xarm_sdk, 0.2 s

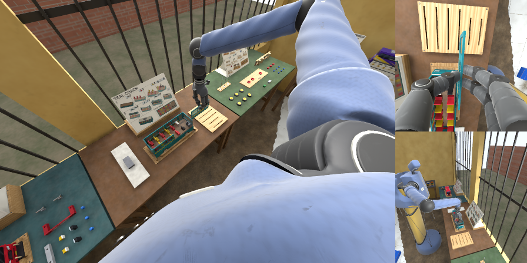R 686 -355 253, -5 -2 -100, -96 -27 5, 0, tips 0 -11 176, 15 10 178, -15 10 178. Base. Head -27 57. Camera 119 -41 913, 49 -25 -84, -46 -89 0
arm.set_servo_cartesian([686.5, -355.2, 252.7, 177.0, -0.2, -74.3])
arm.set_gripper_position(0)
arm.move_thumb(0.0, -11.4, 176.1)
arm.move_index(15.2, 10.1, 177.7)
arm.move_middle(-15.2, 10.0, 178.1)
base.move(0.0, 0.0, 0.0)
head.move(-27.4, 56.5)

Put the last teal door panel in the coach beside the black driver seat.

arm.set_servo_cartesian([670.9, -301.3, 261.2, 176.4, -0.1, -74.8])
arm.set_gripper_position(2)
arm.move_thumb(0.0, -1.2, 170.8)
arm.move_index(15.2, 1.8, 174.3)
arm.move_middle(-15.2, 1.4, 174.8)
